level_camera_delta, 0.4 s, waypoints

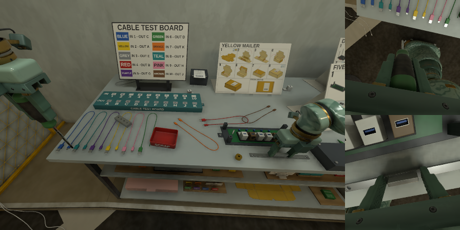R 425 459 275, 1 100 0, 100 -1 -4, 62. L -307 205 226, 0 100 0, 100 0 -7, 29. Base. Camera 476, 0 68 74, 100 0 0

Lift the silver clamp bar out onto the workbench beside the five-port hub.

R500460500500500500500 L500500500500500500490 B500500500
